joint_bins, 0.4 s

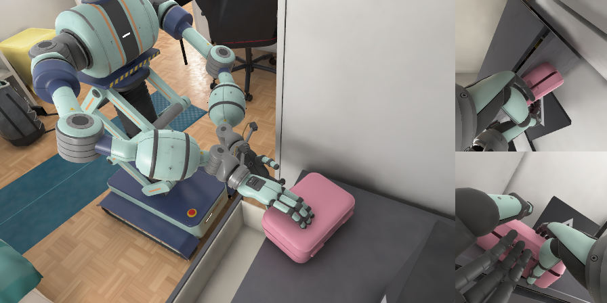R joints 84 33 -108 73 7 -43 105, 787 -230 755, 53 -1 -85, 84 -14 53, 96, tips 0 6 123, 20 123 112, 2 125 112, -14 123 110. L joints 66 -5 -92 54 -26 -36 -77, 736 -167 808, 80 -36 48, -43 21 88, 36, tips 15 -18 124, 21 -62 123, 4 -75 125, -12 -77 121. Torso joints 243. Camera 923 -615 1385, -43 57 -70, 85 51 -10

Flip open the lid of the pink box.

128 128 128 128 128 128 128 226 128 126 129 128 129 128 128 129 128 128 130 127 128 128 128 127 127 128 129 114 128 128 128 128 110 133 128 128 128 128 128 128 128
